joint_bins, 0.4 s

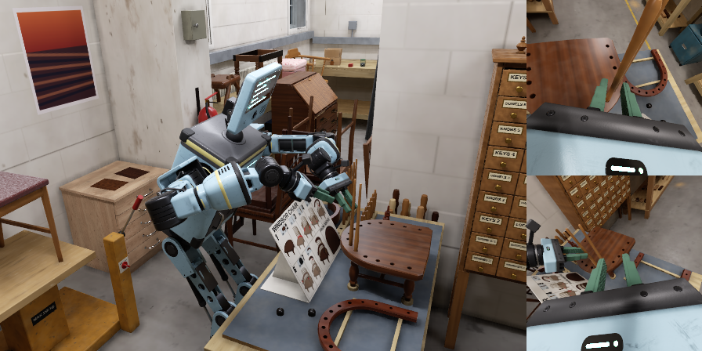R joints 149 69 -100 105 -71 47 -2, 579 -280 1205, 67 55 -50, 63 -77 -1, 30. L joints 121 11 -83 93 -128 70 61, 608 -82 1079, 69 -34 -64, -44 -90 0, 24. Torso joints 407. Base. Camera 890 -1379 1755, -40 83 -39, 91 42 -2

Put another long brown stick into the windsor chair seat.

128 128 128 128 128 128 128 69 131 176 133 192 135 141 140 56 128 128 128 128
